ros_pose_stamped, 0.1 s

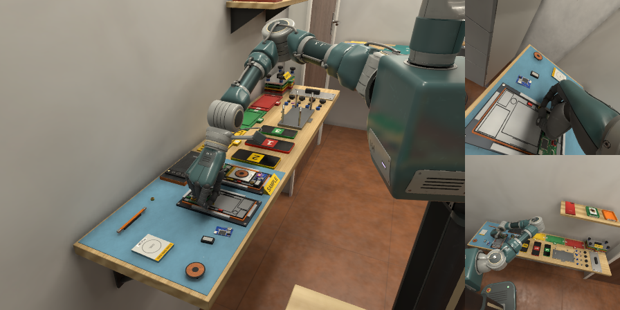R 448 -64 822, 0 -1 -100, 40 92 -1, 0, tips 18 39 106, 19 55 107, 6 45 63, -10 42 56, -22 41 51. Base. Camera 332 595 1325, 8 -87 -48, -100 -9 0
pose: {position: {x: 0.4484, y: -0.0635, z: 0.8219}, orientation: {x: 0.205, y: 0.979, z: -0.005, w: 0.001}}
gripper: {position: 0.0000}
thumb: {thumb_x: 0.0178, thumb_y: 0.0394, thumb_z: 0.1057}
index: {index_x: 0.0188, index_y: 0.0551, index_z: 0.1072}
middle: {middle_x: 0.0064, middle_y: 0.0449, middle_z: 0.0626}
ring: {ring_x: -0.0105, ring_y: 0.0422, ring_z: 0.0560}
little: {little_x: -0.0219, little_y: 0.0414, little_z: 0.0512}
base: {forward: 0.0000, left: 0.0000, turn_left: 0.000}

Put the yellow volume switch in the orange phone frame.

pose: {position: {x: 0.4498, y: -0.0636, z: 0.8166}, orientation: {x: 0.205, y: 0.979, z: -0.005, w: 0.002}}
thumb: {thumb_x: 0.0183, thumb_y: 0.0444, thumb_z: 0.1031}
index: {index_x: 0.0198, index_y: 0.0500, index_z: 0.1041}
middle: {middle_x: 0.0064, middle_y: 0.0447, middle_z: 0.0632}
ring: {ring_x: -0.0107, ring_y: 0.0425, ring_z: 0.0556}
little: {little_x: -0.0211, little_y: 0.0406, little_z: 0.0518}
base: {forward: 0.0000, left: 0.0000, turn_left: -0.001}
